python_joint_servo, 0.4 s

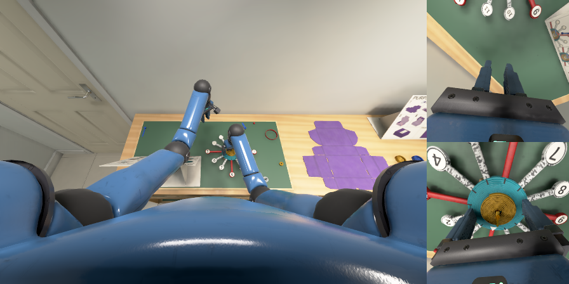R joints -15 7 91 0 -98 -7, 471 -112 60, 0 0 -100, -38 93 -1, 94. L joints -17 37 69 0 -106 59, 619 50 191, 0 0 -100, -66 75 0, 28. Torso joints 784. Base. Head 0 62. Camera 95 0 871, 47 0 -88, 0 -100 0
right.servo_j([-0.263, 0.130, 1.590, -0.006, -1.716, -0.127])
right.gripper.move(0.094)
left.servo_j([-0.300, 0.647, 1.209, -0.004, -1.856, 1.023])
left.gripper.move(0.028)
torso.move(0.784)
base.move(0.000, 0.000, 0.000)
head.move(0.000, 1.079)

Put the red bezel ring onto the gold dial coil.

right.servo_j([-0.264, 0.134, 1.668, -0.006, -1.797, -0.127])
